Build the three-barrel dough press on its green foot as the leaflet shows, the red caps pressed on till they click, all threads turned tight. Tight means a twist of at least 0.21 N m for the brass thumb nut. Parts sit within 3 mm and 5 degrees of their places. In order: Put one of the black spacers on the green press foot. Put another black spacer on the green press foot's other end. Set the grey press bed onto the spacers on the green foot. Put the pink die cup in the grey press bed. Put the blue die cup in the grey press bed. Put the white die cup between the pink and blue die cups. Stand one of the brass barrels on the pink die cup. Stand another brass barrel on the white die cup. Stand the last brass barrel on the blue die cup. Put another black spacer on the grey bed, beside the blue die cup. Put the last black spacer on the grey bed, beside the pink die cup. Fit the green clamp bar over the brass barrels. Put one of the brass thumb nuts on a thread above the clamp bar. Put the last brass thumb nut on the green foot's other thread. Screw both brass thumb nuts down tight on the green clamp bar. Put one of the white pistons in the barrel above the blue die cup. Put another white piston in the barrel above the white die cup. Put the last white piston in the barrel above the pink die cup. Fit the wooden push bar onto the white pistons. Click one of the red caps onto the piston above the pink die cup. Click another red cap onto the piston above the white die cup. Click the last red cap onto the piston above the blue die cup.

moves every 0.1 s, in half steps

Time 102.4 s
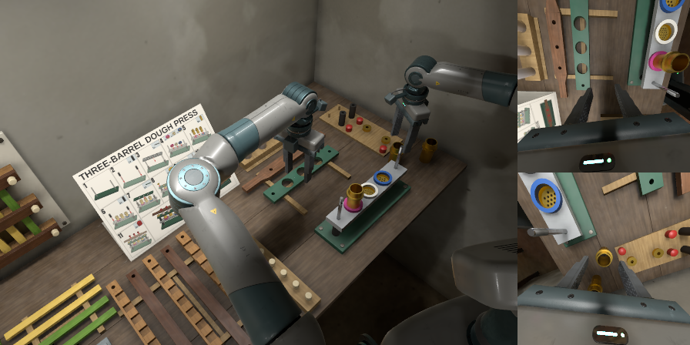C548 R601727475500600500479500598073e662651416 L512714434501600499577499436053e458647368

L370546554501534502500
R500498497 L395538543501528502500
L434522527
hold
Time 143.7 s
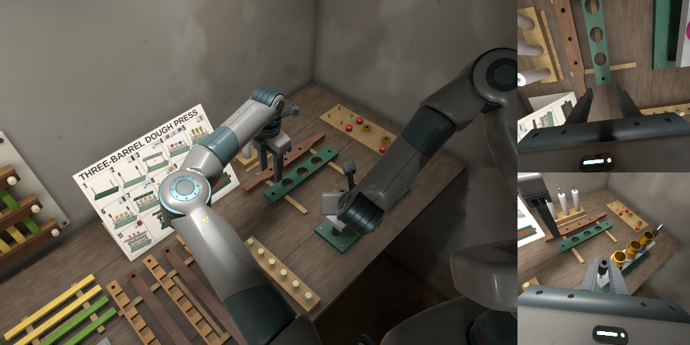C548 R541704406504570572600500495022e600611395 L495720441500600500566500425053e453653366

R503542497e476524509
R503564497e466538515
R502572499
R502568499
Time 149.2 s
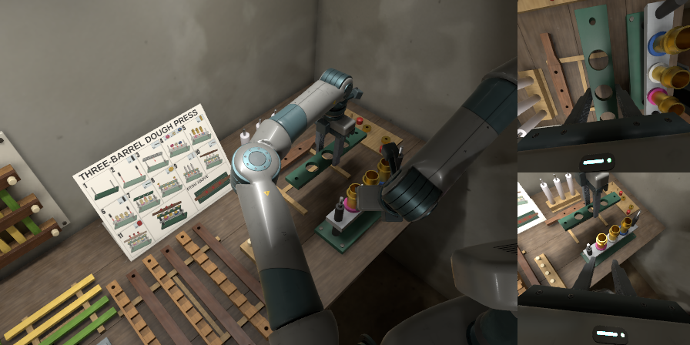C548 R555683384503582556600500495039e619598388 L541716451500600500567500425054e488652383

L611422420e542444494
L604432425e545450494
L588450437
L568468451
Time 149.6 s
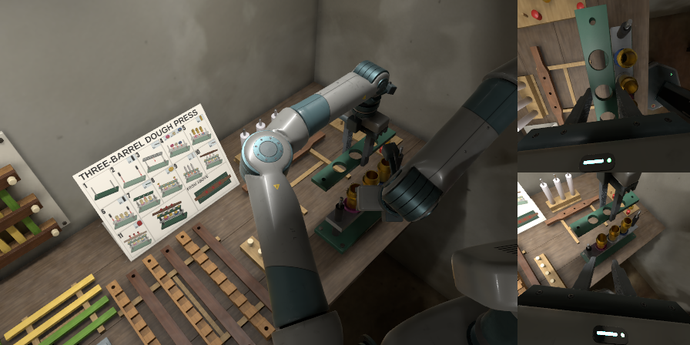C548 R555683384503582556600500495039e619598388 L558705439500600500567500425054e495643382

L541484468
L520490483
hold
L502494496
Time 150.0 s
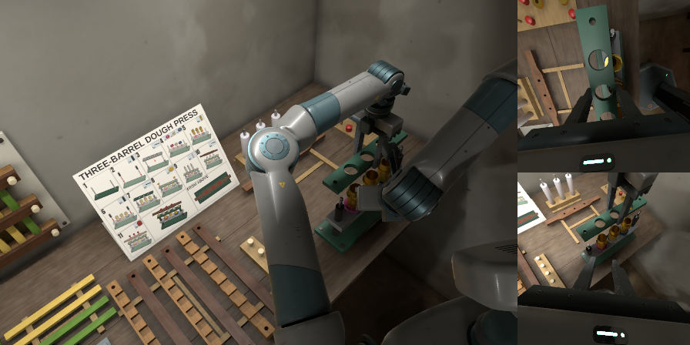C548 R555683384503582556600500495039e619598388 L563703436500600500566500425054e497642382

hold
hold
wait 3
L506496476
L512498458
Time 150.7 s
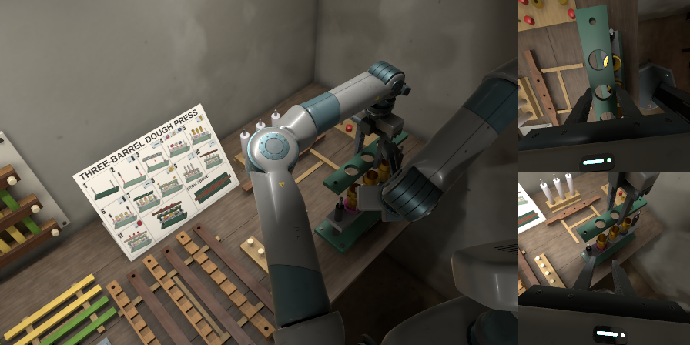C548 R555683384503582556600500495039e619598388 L564703434500600500567500425054e497641382

L517498446
L517498446
L512498461
hold
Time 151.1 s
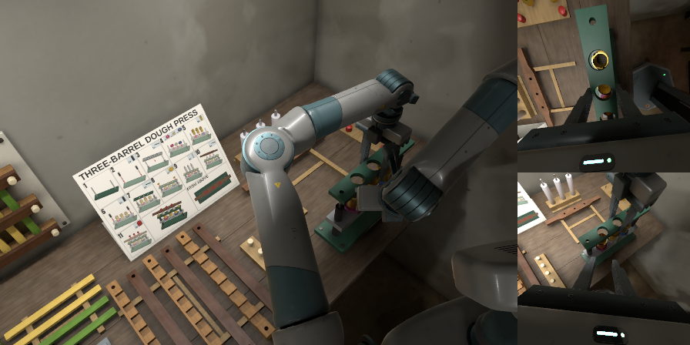C548 R555683384503582557600500495039e619598388 L566704427500600500566500425054e495640381

L502496490
hold
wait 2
L500498497
L500502497
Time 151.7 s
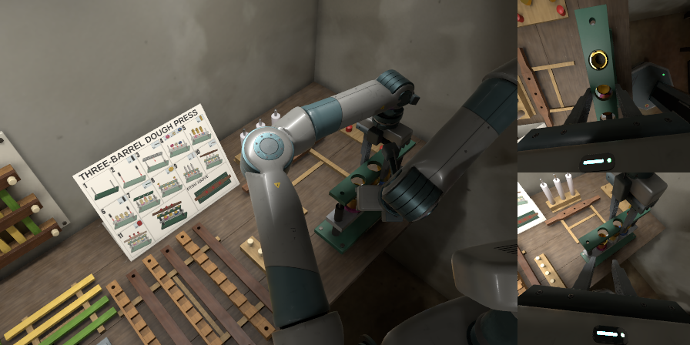C548 R555683384503582556600500495039e619598388 L566704427500600500566500425054e495640381

L500506497
L500508497
L500508497
L500510497
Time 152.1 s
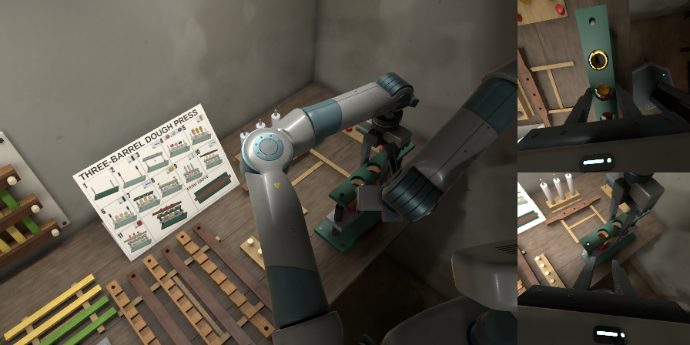C548 R555683384503582556600500495039e619598388 L566706427500600500567500425054e494641382

L500510497
L500510497
L499510498
L499510498
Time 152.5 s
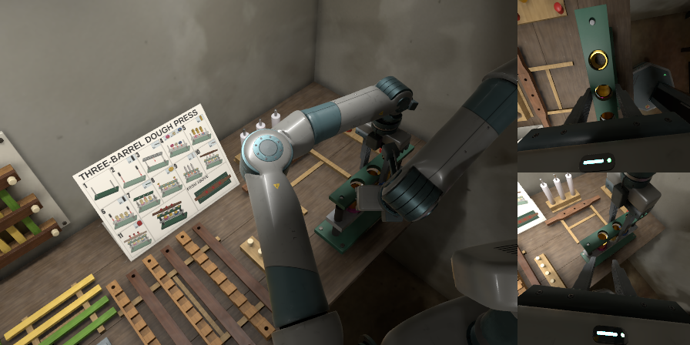C548 R555683384503582557600500495039e619598388 L566708427500600500567500425054e494642382

L499510498
L500508497
L500510497
L499510496
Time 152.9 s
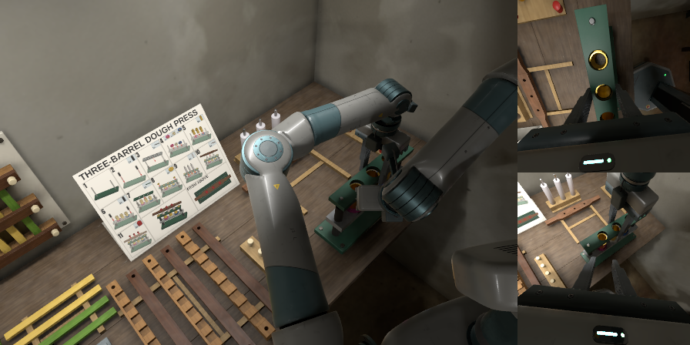C548 R555683384503582557600500495039e619598388 L566710427500600500566500425054e494643382

L500496497
hold
hold
hold
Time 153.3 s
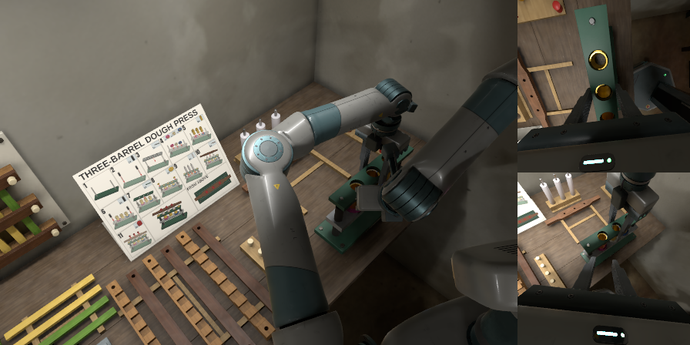C548 R555683384503582556600500495039e619598388 L566710427500600500566500425054e494643382

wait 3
L502496496
hold
hold
L502496499
L500496500
L498496501
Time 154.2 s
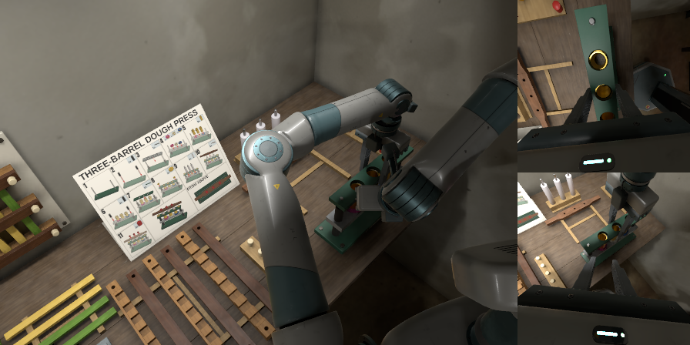C548 R555683384503582557600500495039e619598388 L566710427500600500567500425054e494643382

L497496500
L496496498
L496496495
hold
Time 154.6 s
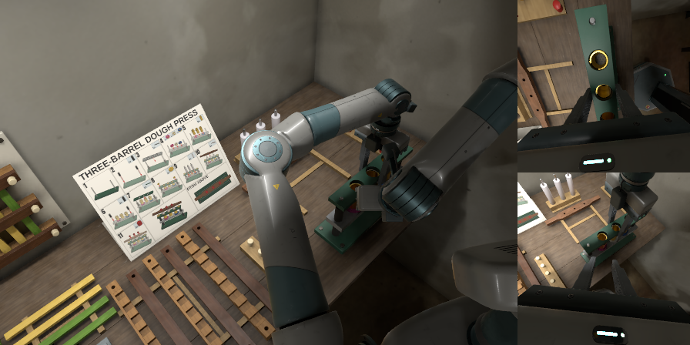C548 R555683384503582557600500495039e619598388 L566710427500600500567500426054e494643382

L499496493
L502496493
L503496495
L505496496
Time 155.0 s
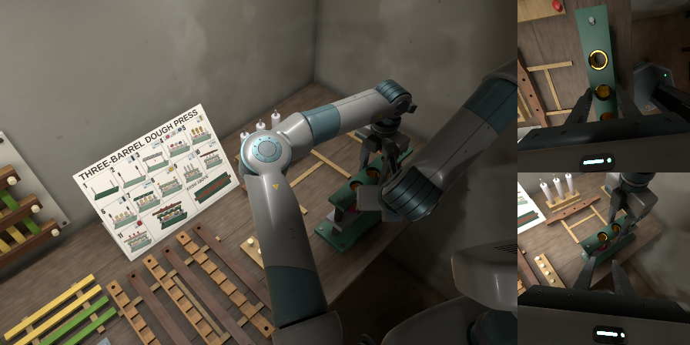C548 R555683384503582556600500495039e619598388 L566710426500600500567500426054e493643382

L502500499500500500500
L502506499
L499510498
L499510498
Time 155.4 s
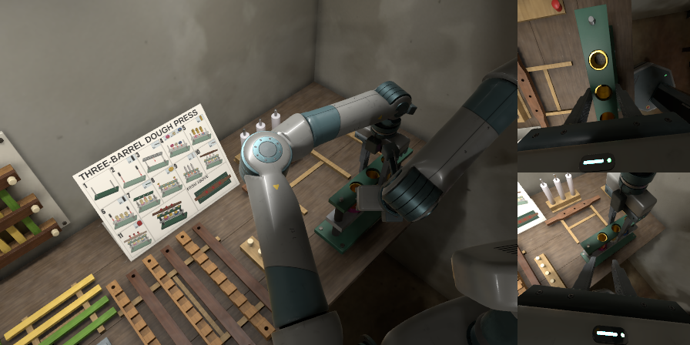C548 R555683384503582557600500495039e619598388 L566712426500600500567500426054e494644382

L499510498
L500510497
L500510497
L500510497
